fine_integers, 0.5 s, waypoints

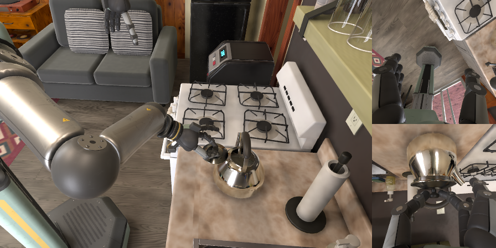R 493 -535 1022, 62 -53 -57, 65 76 1, 16, tips 0 -18 144, 23 78 145, 0 16 146, -23 78 145. L 480 -76 1278, 0 0 -100, 0 -100 0, 126, tips 0 76 145, 23 -74 147, 0 -74 147, -23 -74 147. Camera 52 -863 1640, 50 53 -68, 73 -68 0
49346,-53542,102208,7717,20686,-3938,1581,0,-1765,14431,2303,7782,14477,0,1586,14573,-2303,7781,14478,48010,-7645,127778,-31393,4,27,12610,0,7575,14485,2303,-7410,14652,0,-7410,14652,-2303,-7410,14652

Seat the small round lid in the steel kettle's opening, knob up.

50370,-52425,102281,8048,20614,-4213,119,0,-780,14097,2303,7764,14483,0,52,13996,-2303,7763,14484,47956,-7619,127800,-31406,1,15,12610,0,7576,14485,2303,-7410,14652,0,-7410,14652,-2303,-7410,14652
